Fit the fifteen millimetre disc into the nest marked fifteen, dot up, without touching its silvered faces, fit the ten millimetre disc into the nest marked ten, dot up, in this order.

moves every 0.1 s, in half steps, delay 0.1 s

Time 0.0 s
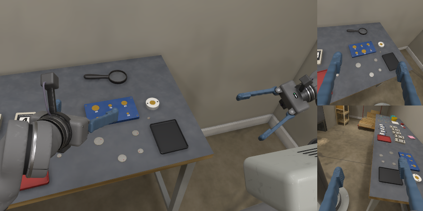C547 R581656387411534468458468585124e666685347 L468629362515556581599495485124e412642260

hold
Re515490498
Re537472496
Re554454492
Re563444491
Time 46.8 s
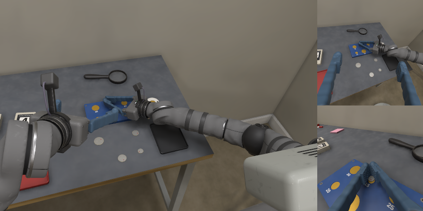C547 R465707443414528542544500590000e594671379 L468629362515556581599495485124e412642260

R503502497
hold
hold
hold
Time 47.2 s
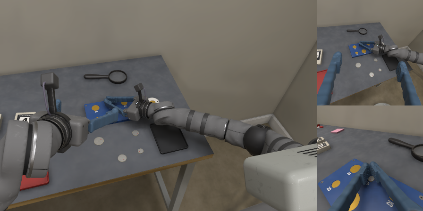C547 R465707443414527542544500590000e595672379 L468629362515556581599495485124e412642260

hold
R500498500
R499494502
R498484501499496498500
R498476499497494495500
R498474499496492493500
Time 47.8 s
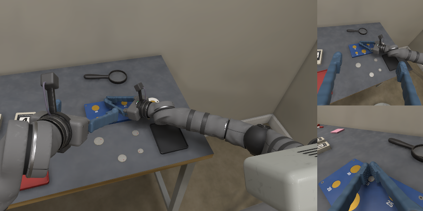C547 R465706443414528542544500590000e595671379 L468629362515556581599495485124e412642260

R502480499496492493500
hold
hold
hold
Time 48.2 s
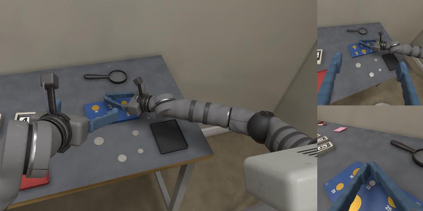C547 R465702443413532538540500592000e596662385 L468629362515556581599495485124e412642260

R499498502
hold
hold
R509488496501496498500
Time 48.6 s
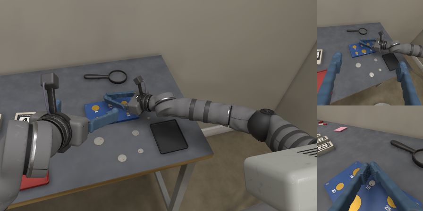C547 R466702443413532537539500592000e596661385 L468629362515556581599495485124e412642260

R520476489501488498500
R540460482501478498500
R560454473499468498500
R581462471499460498500
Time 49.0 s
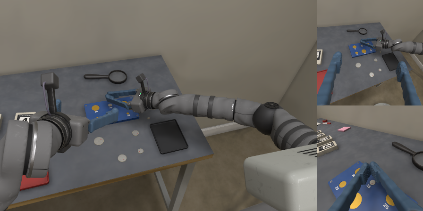C547 R468698441411532532534499594000e600653389 L468629362515556581599495485124e412642260

R596478469497456495500
R603492467497452495500
R602498464498450493500e523422507
R596504463498452493500e526462503
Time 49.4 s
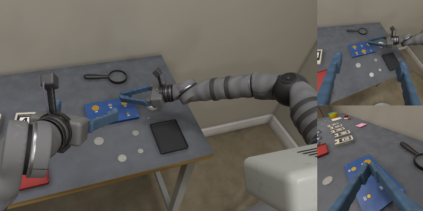C547 R483693436406534510511499599000e607628395 L468629362515556581599495485124e412642260

R585512466498456493500e529492502
R566522473499464496500e521516500
R545534480499474498500e511534499
R529544485499484498500e505544497
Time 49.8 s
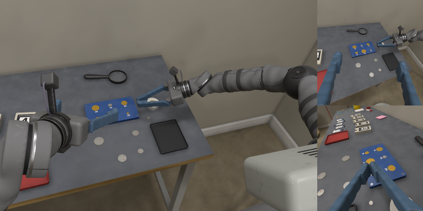C547 R498694430408536486485499599000e613625396 L468629362515556582599495485124e412642260

R519548491499490498500e499546496
R514548494501492498500e497548495
R512546495500492500500e495546495
R509536496
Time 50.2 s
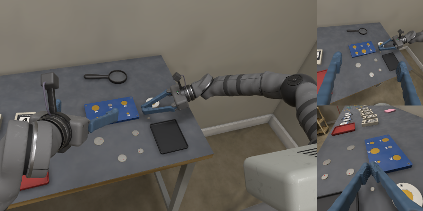C547 R502702428410537479477500597000e613632395 L468629362515556581599495485124e412642260

R507526498500496500500
R502514499
hold
hold
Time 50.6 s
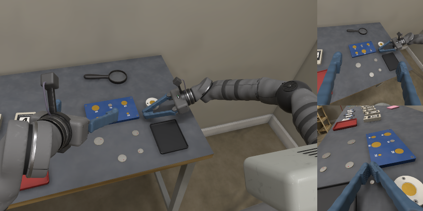C547 R504707428410537476474500597000e612638394 L468629362515556581599495485124e412642260

hold
R502504501
R502508501
R502512501
R499512502
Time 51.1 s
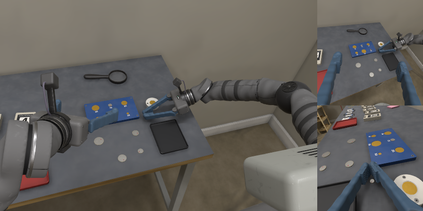C547 R504708428410538476474500597000e612638394 L468629362515556581599495485124e412642260

R499510502
R500508500
hold
hold
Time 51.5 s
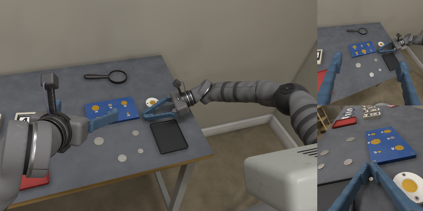C547 R504710428410537476474500597000e611640394 L468629362515556581599495485124e412642260

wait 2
R502504499
R506504500
R510504501
R513504504
R517504505
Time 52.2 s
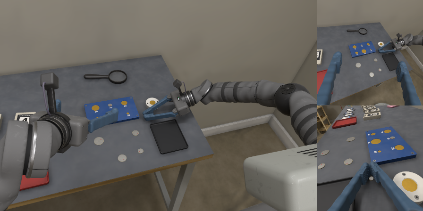C547 R504710428410537476474500597000e612640394 L468629362515556582599495485124e412642260

R519504505
R519504505
R519504505
R517504505
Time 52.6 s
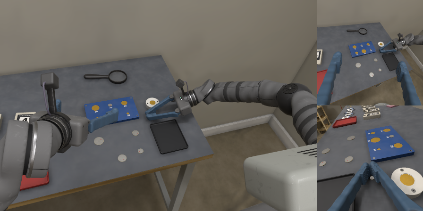C547 R507710429410537476474500597000e613640394 L468629362515556581599495485124e412642260

R519504505
R519504505
R519504505
R519504505
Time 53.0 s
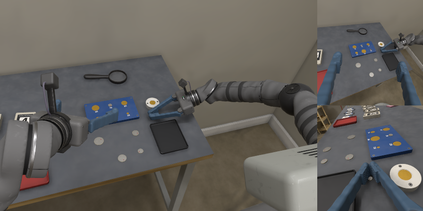C547 R510710430410537476474500597000e615639394 L468629362515556581599495485124e412642260

R519504505
R519504505
R519504505
R517504505
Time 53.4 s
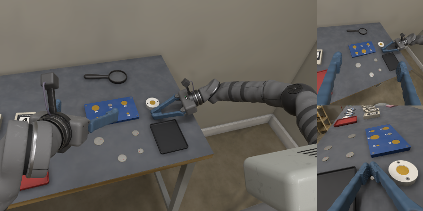C547 R512710430410537476474500597000e617640394 L468629362515556581599495485124e412642260

R519504505
R519504505
R519504505
R519504505
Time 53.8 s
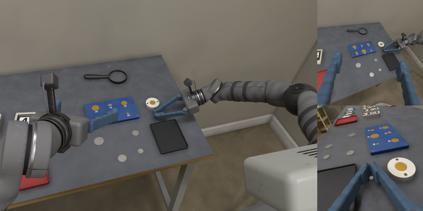C547 R515710431410537476474500597000e618639394 L468629362515556581599495485124e412642260

R519504505
R519504505
R519504505
R519504505
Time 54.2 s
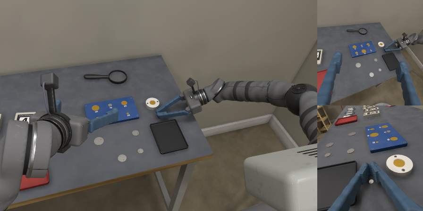C547 R517710432410537476474500597000e620639394 L468629362515556582599495485124e412642260

R519504505
R519504505
R521504506
R521504506
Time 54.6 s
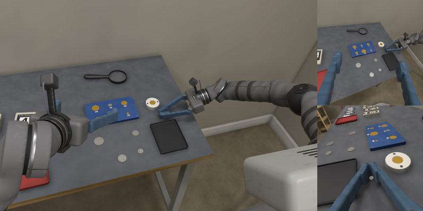C547 R520710432410537476474500597000e621639394 L468629362515556582599495485124e412642260

R519504505
R518504503
R519504505
R521504506
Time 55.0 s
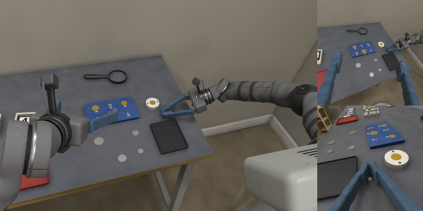C547 R522710433410536476474500597000e623640394 L468629362515556582599495485124e412642260

R521504506
R519504505
R519504505
R519504505
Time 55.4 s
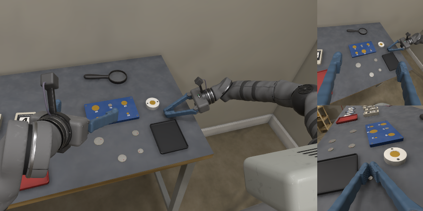C547 R525710434410537476474500597000e625639394 L468629362515556581599495485124e412642260

R519504505
R519504505
R519504505
R519504505
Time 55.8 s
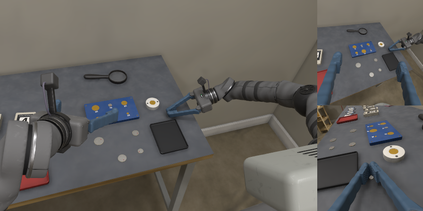C547 R528710434410536476474500597000e626640393 L468629362515556582599495485124e412642260

R519504505
R519504505
R521504506
R521504506
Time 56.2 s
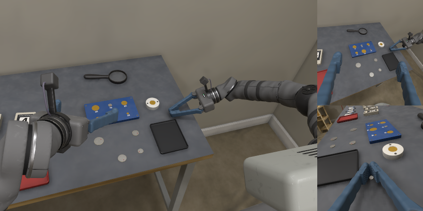C547 R530710435410537476474500597000e627639393 L468629362515556581599495485124e412642260

R519504505
R517504505
R519504505
R519504505
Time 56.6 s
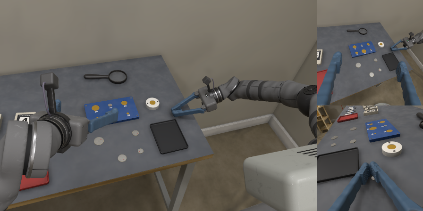C547 R533710436410537476474500597000e629639393 L468629362515556582599495485124e412642260

R519504505
R519504505
R519504505
R519504505
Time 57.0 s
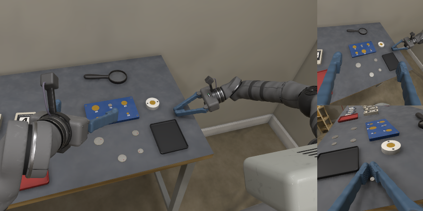C547 R535710436410537476474500597000e630640393 L468629362515556582599495485124e412642260

R515504504
hold
hold
hold
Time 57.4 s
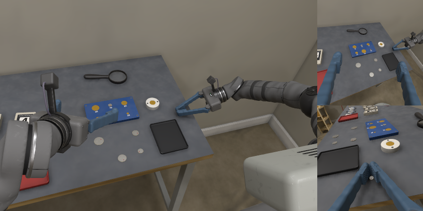C547 R537710437410536476474500597000e631640393 L468629362515556581599495485124e412642260

hold
R501502502
R501500502
R499496502501502498500
R498494501500508500500
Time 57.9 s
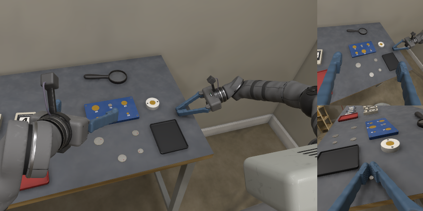C547 R537710437410537476474500597000e631639393 L468629362515556582599495485124e412642260

R495492503500518500500
R497494503500530500500
R500496506500540500500
R502498507500544500500
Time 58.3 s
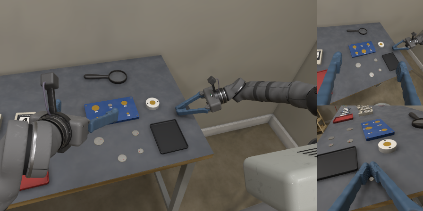C547 R536709437409537484483500599000e637637392 L468629362515556581599495485124e412642260

R502498509500546500500
R502500509500546500500
R504500507500546500500
R504500507500546500500
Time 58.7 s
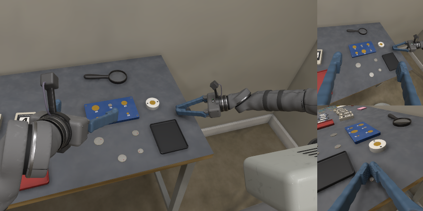C547 R536709439408537509510500599000e649638388 L468629362515556582599495485124e412642260

R504500507500546500500
R502500507500546500500
R504500507502546501500
R506500508502548501500
